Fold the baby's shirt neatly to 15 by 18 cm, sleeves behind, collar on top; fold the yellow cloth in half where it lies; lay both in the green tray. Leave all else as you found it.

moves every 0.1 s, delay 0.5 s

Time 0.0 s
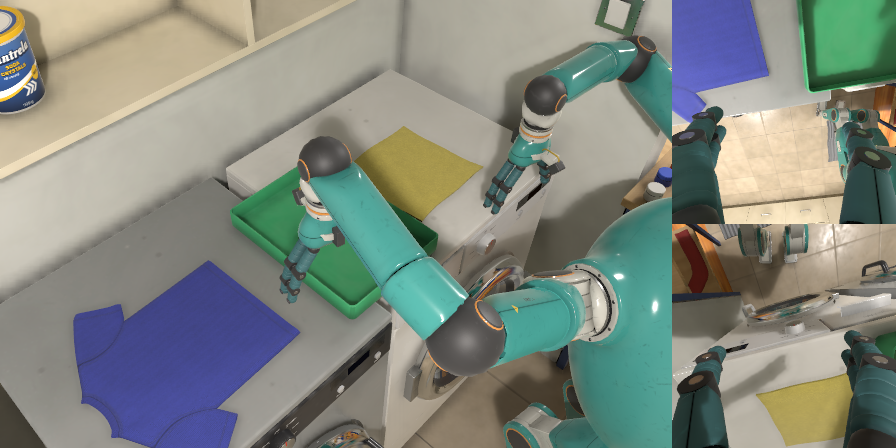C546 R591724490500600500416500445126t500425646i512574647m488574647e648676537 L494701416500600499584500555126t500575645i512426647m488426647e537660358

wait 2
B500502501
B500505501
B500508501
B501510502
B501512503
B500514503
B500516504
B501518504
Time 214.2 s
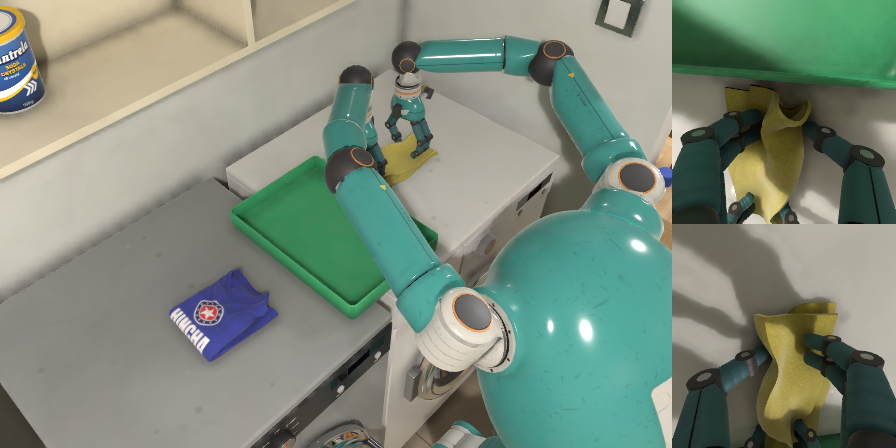C546 R539744552506600494572491431036t500475643i512528645m488529645e608680540 L512746528507600493428510568045t500530644i512468646m488468645e504683457

R503504498t500502500i500500501m500500501 L502505498t500482496i500511498m500511498
R503505498t500510498i500495500m500495500 L502504498t500482496i500512498m500512498
R503505499t500517496i500490498m500490498 L501503499t500486496i500512498m500512498
R502504499t500518496i500489498m500488498 L501504499t500491498i500510499m500511499
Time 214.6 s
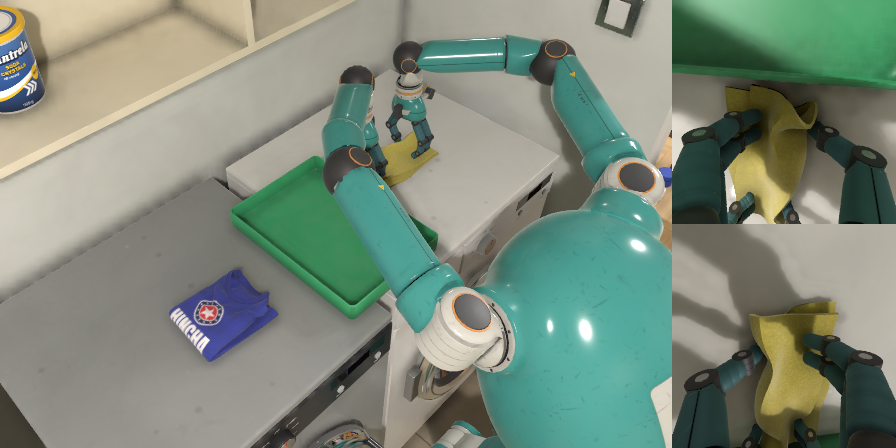C546 R540744551506600494571492431043t500469645i512528645m488529645e609680540 L512746528507600494428509568049t500535645i512468646m488468646e503682457

R502504500t500513497i500489498m500488498 Lt500497500i500505500m500506500
Rt500507499i500492499m500492499 Lt500501502i500502501m500503501
Rt500502500i500495500m500496500 Lt500502502i500500502m500501501
Rt500499501i500497501m500498501 Lt500502502
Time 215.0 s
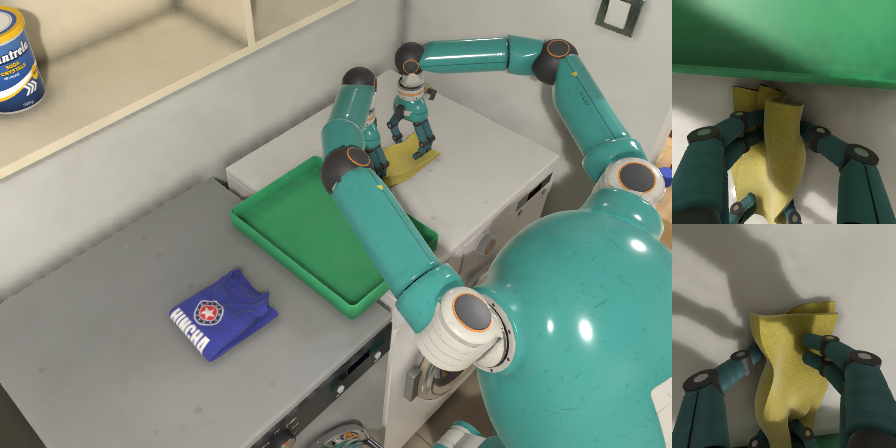C546 R541744550506600494572492431040t500470645i512527645m488527646e610680541 L513746526507600493428510568027t500520643i512477644m488475645e502682456

Rt500498502i500498501m500500501 Lt500502501i500499501m500500501
Rt500497502i500499501 Li500499501
Rm500501501 Lt500501501
Lt500501501m500500501
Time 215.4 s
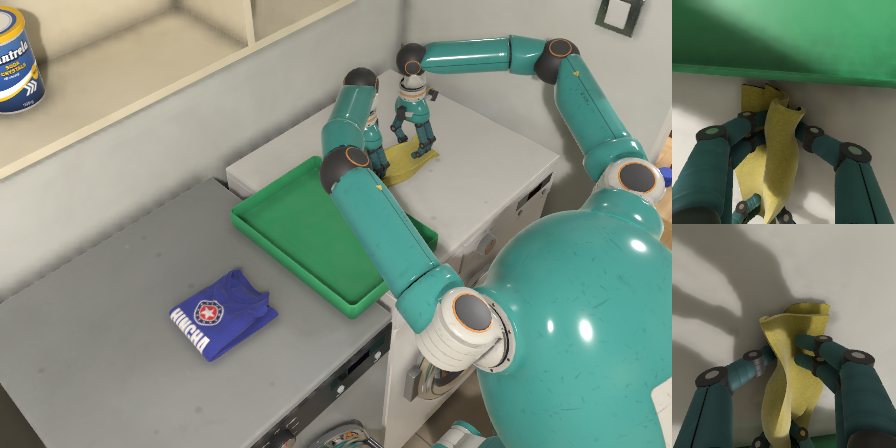C546 R541744550506600494572492431017t500484642i512519644m488518644e611680541 L514746526507600494428510569017t500516642i512482644m488481645e502681456

Rt500499500i500500501 Lt500501501i500498501
Rm500501501 Lt500501500
Rt500499501
hold
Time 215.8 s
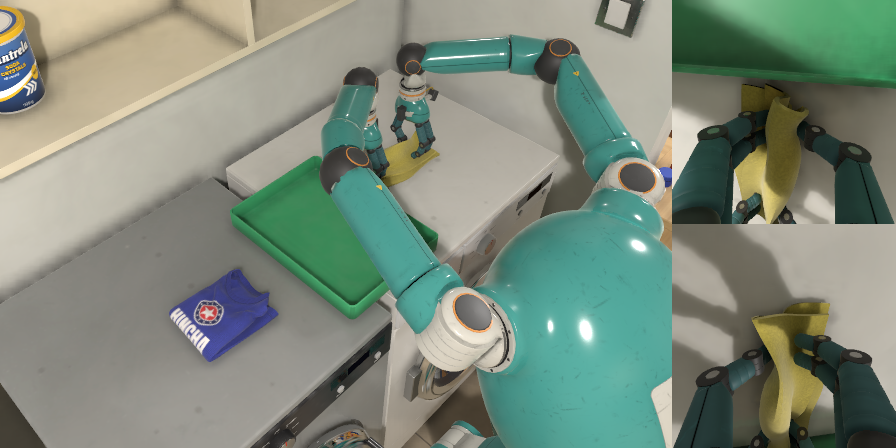C546 R541744550506600494572492431021t500481644i512519645m488518645e611679541 L514746526507600494428510568020t500519644i512482645m488481645e502681456

Rm500502501 Lm500499501
Rm500501501
hold
Rt500499500i500501501m500502501 Lt500501500
R501504501 L500504500
R501504500 L500504499i500497502
Rt500503500i500500501m500500501 L500504499t500498501i500499502m500501501
R502504500t500505498i500499500m500499500 L500503499t500496499i500500501m500501500
Rt500511497i500494499m500494499 L500503499t500490497i500504499m500506499
R502503500t500515494i500490497m500490497 Lt500484494i500509497m500511497
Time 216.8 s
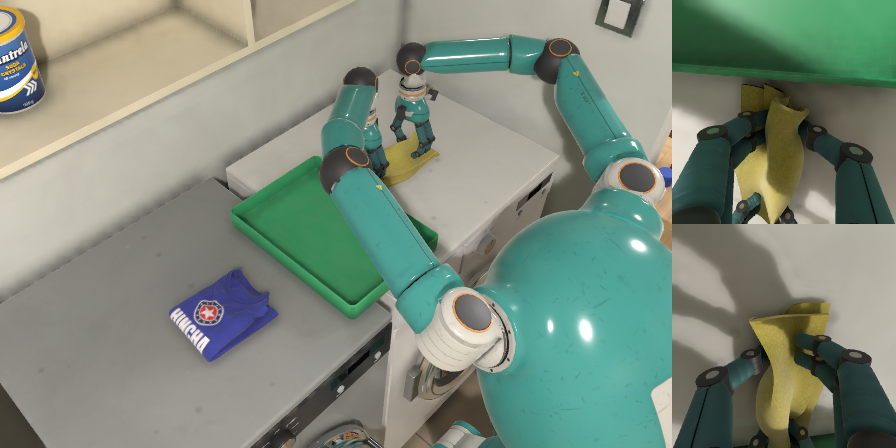C546 R541744550506600494571492431024t500478646i512520646m488518646e611679541 L514746526507600494428510568023t500521645i512482645m488480646e502681456

L500503499
R501504500t500511496i500491498m500491498 Li500508498
Ri500492498 L500503500t500489496i500509498m500508498
hold
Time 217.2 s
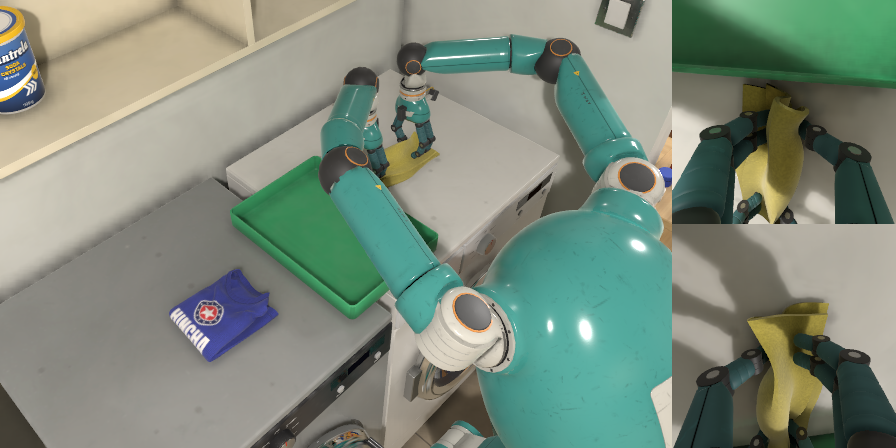C546 R542744550506600494571492431022t500479645i512519646m488517646e612679541 L514746526507600494428510568021t500521646i512483646m488482646e501681455

Rt500510496i500492498m500491497
Rt500511496 L499504500i500510497m500508497
Lt500488495
Ri500491497 L499503500
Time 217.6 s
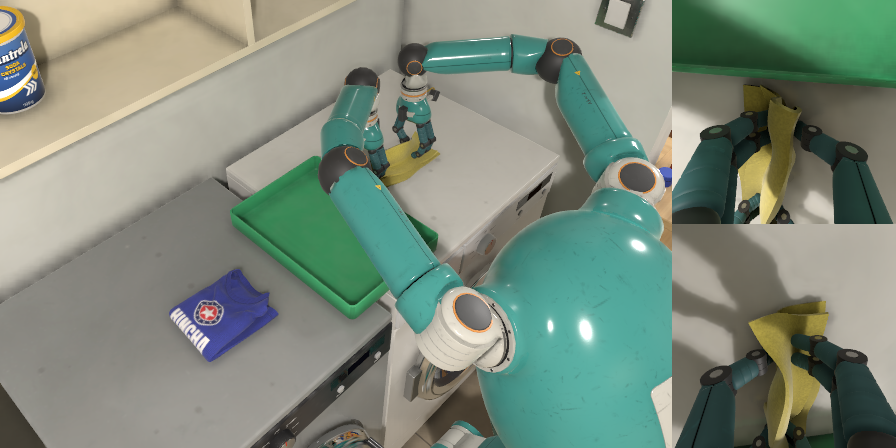C546 R542744549506600494572492431012t500486643i512515645m488515645e612679541 L515746525507600494428510568012t500515644i512484645m488486645e501681455

Rm500490497
R501503501
hold
R500504501
hold
R500503501
R500500501 L499500499
R500495501 L499495499
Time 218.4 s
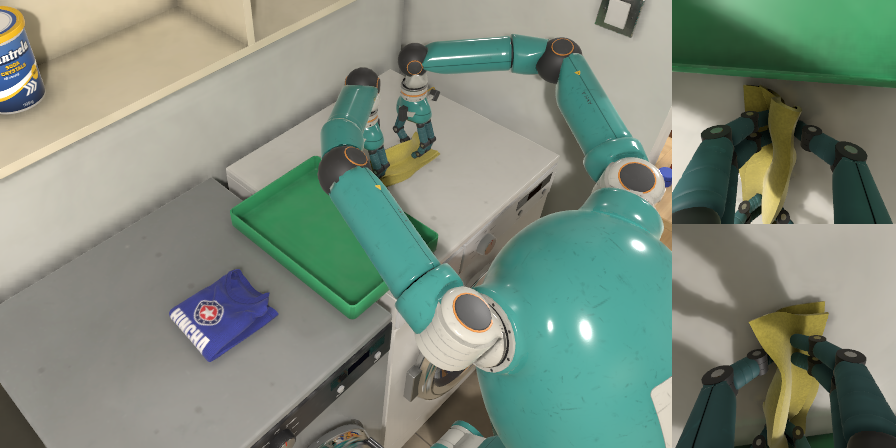C546 R542744549506600494572492431011t500486644i512515645m488515646e612679541 L515746525507600494428510569012t500515644i512485645m488487645e501681455

R501489500 L500488499500500501500
R502484499t500511496i500492498m500490497 L501483498
R502480499501500501500 L501480498501500501500m500507498
R501478500 L500478498501500501500i500510497
R501478500t500511495i500492497m500490496 L500477498501500501500
R501478499501500500500i500491497e501488496 L501477498
